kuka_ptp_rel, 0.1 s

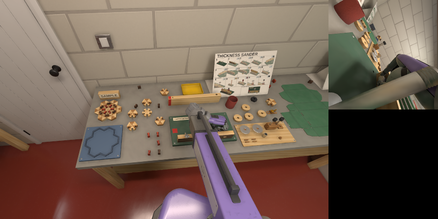R joints -23 70 99 -62 -101 91, 557 18 46, -25 -55 -80, 37 -82 44, 0, tips 15 35 121, 16 62 122, 6 34 81, -9 30 74, -17 32 64. Torso joints 697. Base. Camera 26 197 829, 57 20 -80, 33 -94 0

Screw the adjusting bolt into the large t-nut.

GRIP(0.5)
SET_thumb({thumb_x -0.5, thumb_y -5.7, thumb_z 2.4})
SET_index({index_x -0.7, index_y 5.1, index_z 1.7})
SET_middle({middle_x 0.0, middle_y 0.4, middle_z 1.5})
SET_ring({ring_x 0.1, ring_y 0.7, ring_z 1.8})
SET_little({little_x -0.8, little_y 1.1, little_z 1.5})
